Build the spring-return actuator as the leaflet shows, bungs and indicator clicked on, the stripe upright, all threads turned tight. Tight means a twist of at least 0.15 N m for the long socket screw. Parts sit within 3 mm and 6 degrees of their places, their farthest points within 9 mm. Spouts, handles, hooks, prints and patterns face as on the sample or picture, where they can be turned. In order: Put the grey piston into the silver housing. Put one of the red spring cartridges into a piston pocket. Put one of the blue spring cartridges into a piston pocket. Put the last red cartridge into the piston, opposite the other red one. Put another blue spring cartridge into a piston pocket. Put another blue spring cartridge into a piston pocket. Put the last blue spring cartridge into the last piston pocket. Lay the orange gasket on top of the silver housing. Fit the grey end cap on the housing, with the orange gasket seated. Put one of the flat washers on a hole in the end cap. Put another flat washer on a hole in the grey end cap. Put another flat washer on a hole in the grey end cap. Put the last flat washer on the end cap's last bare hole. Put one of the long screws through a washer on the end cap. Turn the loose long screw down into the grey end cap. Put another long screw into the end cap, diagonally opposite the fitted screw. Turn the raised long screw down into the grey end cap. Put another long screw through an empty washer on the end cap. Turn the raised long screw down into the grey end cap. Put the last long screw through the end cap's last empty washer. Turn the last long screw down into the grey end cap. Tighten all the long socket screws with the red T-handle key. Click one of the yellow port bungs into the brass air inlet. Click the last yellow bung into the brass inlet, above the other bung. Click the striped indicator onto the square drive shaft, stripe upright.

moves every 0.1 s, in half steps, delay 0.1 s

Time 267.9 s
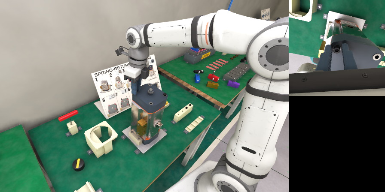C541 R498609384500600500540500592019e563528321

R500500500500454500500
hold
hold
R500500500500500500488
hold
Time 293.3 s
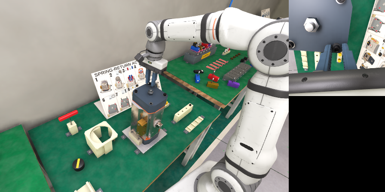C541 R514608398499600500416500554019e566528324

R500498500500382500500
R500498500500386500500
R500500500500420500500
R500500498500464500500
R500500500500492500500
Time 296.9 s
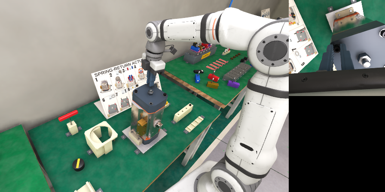C541 R514608398499600500547500412012e566528324

R502500500502498500510
R502500500502498500507
hold
hold
R500500500500496500500
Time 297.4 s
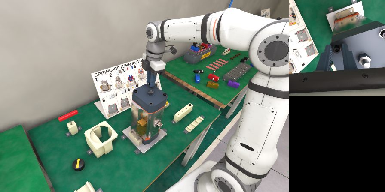C541 R514608398499600501547501412019e566528323

R500500500500462500500
R500500500500420500500
R500498500500392498500
R500498500500384498500
R500500500500382500500
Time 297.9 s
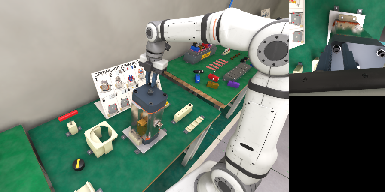C541 R514608398500600501587500450019e566528323

R500500500500382500500
R500500500500382500500
R500500500500382500500
R500500500500382500500
R500500500500382500500
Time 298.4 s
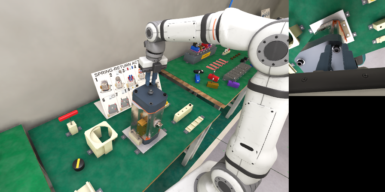C541 R514608398500600500587500549019e566528324

R500498500500382500500
R500500500500384500500
R500500500500384500500
R500500500500382500500
R500500500500382500500
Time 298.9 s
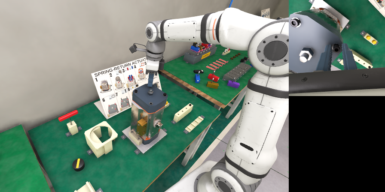C541 R514608398499600500503500600019e566528324

R500500500500382500500
R500500500500384500500
R500500500502384500500
R500500500502382500500
R500498498500382500500
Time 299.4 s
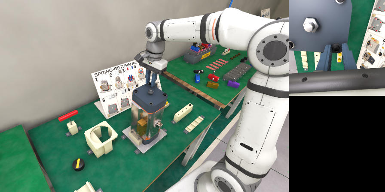C541 R514608398500600500416499554019e566528324

R500498500500382500500
R500500500500386500500
R500500500500420500500
R500500500500464500500
hold
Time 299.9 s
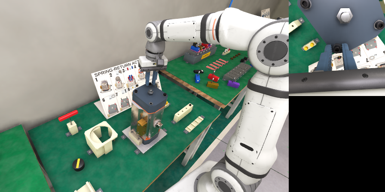C541 R514608398500600500404500471019e566528324

R500500500500500500489
hold
hold
hold
R502500500500502500500
R502500500500536500500
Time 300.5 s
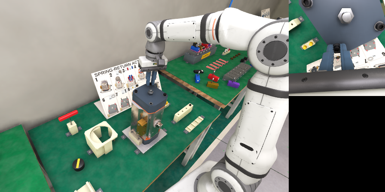C541 R514608398500600500405500470012e566528324

R502500500500582500490
R502500500500610500500
R500500500500616500500
R500500500500616500500
R500500500500618500500
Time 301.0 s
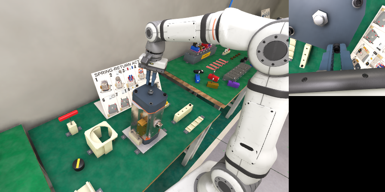C541 R514608398500600500410500545012e566528324

R500500500500618500500
R500500500500618500500
R500500500500618500500
R500500500500618500500
R500500500500616500500
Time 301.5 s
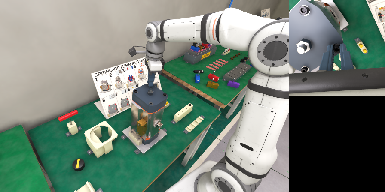C541 R514608398500600500493500600011e566528324

R500500500500616500500
R500500502500618500500
R500500502500618500500
R500500502500618500500
R500500502500616500500
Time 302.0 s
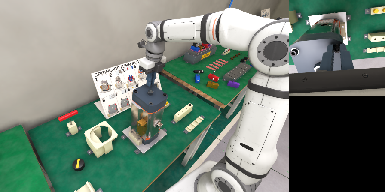C541 R514608398500600500581500558011e566528324

R500500502500616500500
R500500502500618500500
R502500502500618500500
R502500502500618500500
R502500502500618500500
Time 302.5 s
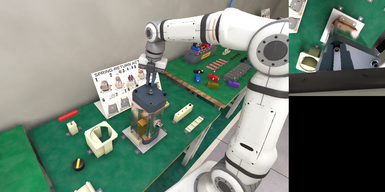C541 R514608398500600500592500460011e566528324

R502500502500614500500
R502500502500580500500
R502500502500536500500
R502500502500508500500
hold
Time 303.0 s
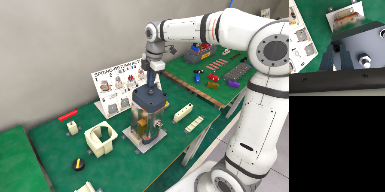C541 R514608398499600500548500412011e566528324

R502500502500500500510
R502500502500500500507
hold
hold
R500500498500496500500
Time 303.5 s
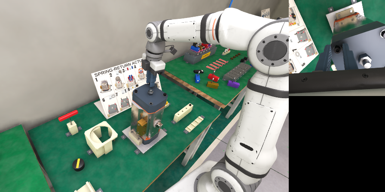C541 R514608398499600500547500412019e566528324

R500500498500462500500
R500500500500418500500
R500498500500390500500
R500498500500384500500
R500500500500384500500
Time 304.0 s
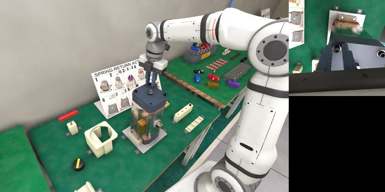C541 R514608398500600500587500451018e566528324

R500500500500382500500
R500500500500382500500
R500500500500382500500
R500500500500384500500
R500500500500384500500
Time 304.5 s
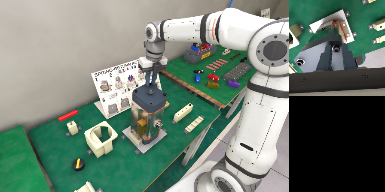C541 R514608398500600500587500549018e566528324

R500500500500382500500
R500500500500382500500
R500500500500382500500
R500498500500384500500
R500498500500384500500
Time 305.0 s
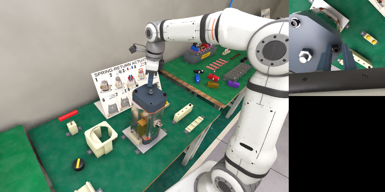C541 R514608398500600500503500600018e566528324

R500500500500382500500
R500500500500382500500
R500500498500382502500
R500500500500384502500
R502500500500384500500
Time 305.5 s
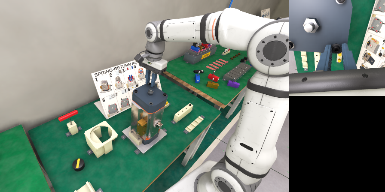C541 R514608398499600500416500554018e566528324

R500500500502382500500
R500500500500384500500
R500498500500420500500
R500500500500464500500
hold
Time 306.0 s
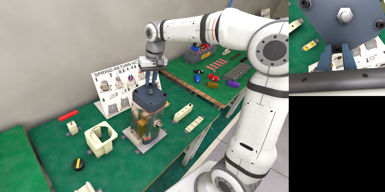C541 R514608398500600500404500471018e566528324

R500500498500500500489
hold
hold
hold
hold
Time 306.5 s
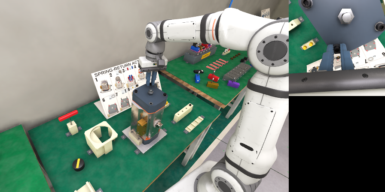C541 R514608398500600500405500470012e566528324

hold
R500498500500502500500
R500498500500536500500
R500500500500580500500
R500500500500610500500
R500500500500616500500
R500500500500618500500
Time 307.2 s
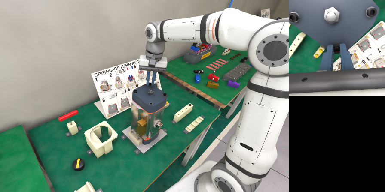C541 R514608398500600500401500516011e566528324

R500500500500618500500
R500500500500618500500
R500500500500616500500
R502500500500616500500
R502500500500618500500
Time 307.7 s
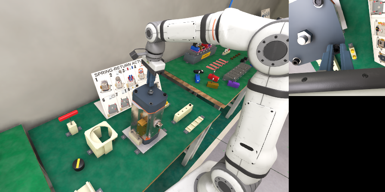C541 R514608398500600500462500593011e566528324

R502500500500618500500
R502500500500618500500
R502500500500618500500
R502500500500618500500
R502500500500616500500
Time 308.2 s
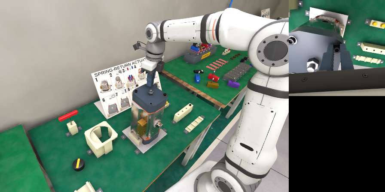C541 R514609398499600501560500580011e566528324

R502500500498616500500
R502500500498618500500
R502500500500618500500
R502500500500618500500
R502500500500616500500
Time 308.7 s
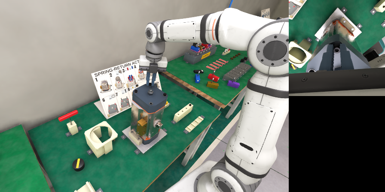C541 R514609398499600500599501490011e566528324

R502500500500618500500
R502500500500614500500
R502500500500580500500
R502500500500536500500
hold
